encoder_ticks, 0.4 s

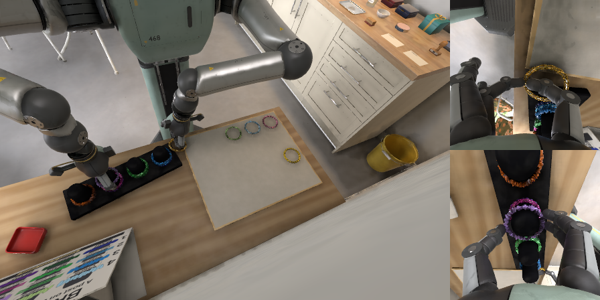R joints 122 60 -130 124 -73 7 -39, 420 -325 79, -3 -1 -100, -99 -15 3, 66, tips 0 -42 145, 23 37 147, 0 41 147, -23 78 145. L joints 88 9 -103 117 -65 -7 19, 321 -86 15, -10 -24 -97, 99 3 -11, 1, tips 0 11 129, 23 -79 144, 0 -8 131, -23 -78 145. Torso joints 737. Base. Camera 780 -141 713, -42 28 -86, 40 91 9
3433,2730,564,3459,1223,2125,1603,66,0,-42,145,23,37,147,0,41,147,-23,78,145,3046,2145,881,3378,1313,1971,2259,1,0,11,129,23,-79,144,0,-8,131,-23,-78,145,737,0,0,2048

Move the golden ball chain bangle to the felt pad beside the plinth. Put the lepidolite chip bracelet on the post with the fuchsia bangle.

3390,2725,556,3447,1253,2088,1597,65,0,-43,145,23,38,147,0,42,147,-23,79,145,3046,2145,880,3378,1314,1970,2259,9,0,16,129,23,-78,145,0,-12,131,-23,-79,145,737,0,0,2048
